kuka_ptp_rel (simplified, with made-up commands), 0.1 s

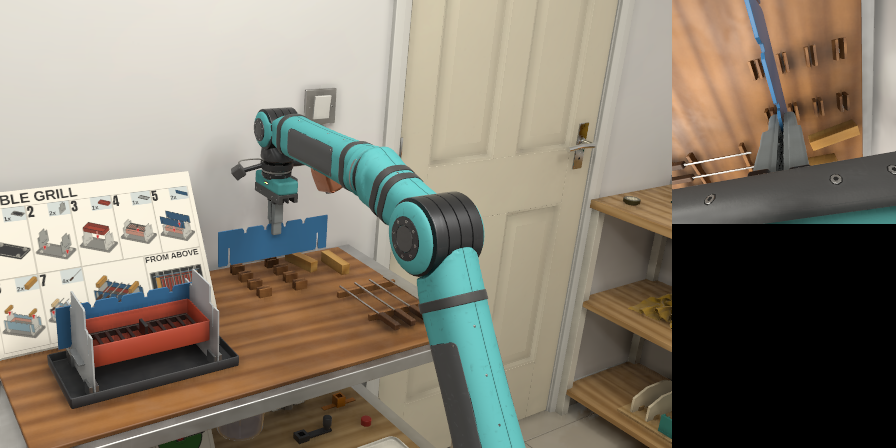R joints -1 25 65 0 89 88, 911 10 149, 0 0 -100, 100 5 0, 3. Camera -498 699 742, 81 -48 -35, -50 -87 6

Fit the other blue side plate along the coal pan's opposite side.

PTP_REL {A1 -0.80, A2 -1.77, A3 1.66, A4 0.00, A5 0.11, A6 0.80}
GRIP(0.0)
